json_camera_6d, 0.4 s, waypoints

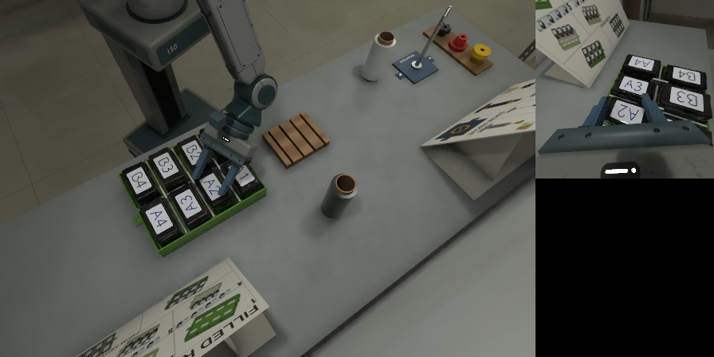R -127 7 702, -46 85 26, -84 -51 20, 60. Camera 741, 3 -45 -89
{"arm": {"position": [-0.127, 0.007, 0.702], "rotation": [-0.298, 0.122, -0.947, -0.835, -0.513, 0.197], "gripper": 0.060}}

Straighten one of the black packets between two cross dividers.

{"arm": {"position": [-0.126, 0.008, 0.702], "rotation": [-0.052, 0.261, -0.964, -0.988, -0.155, 0.011], "gripper": 0.060}}
